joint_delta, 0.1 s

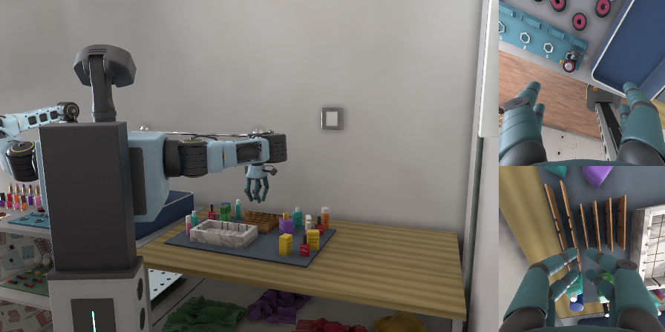R joints 91 63 -96 77 91 -85 -131, 523 -418 117, -1 0 -100, -82 57 0, 10, tips 19 -13 131, 19 13 131, -19 13 131, -19 -13 131. L joints 110 53 -98 89 -78 98 -54, 509 285 254, 0 0 -100, 0 -100 0, 112, tips 19 66 131, 19 -66 131, -19 -66 131, -19 66 131. Torso joints 657. Base. Camera -1180 -402 599, 98 1 -20, 0 -100 -2

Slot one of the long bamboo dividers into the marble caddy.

R480509500472500521412501t500500500i500500500m500500500r500500500 B500500500
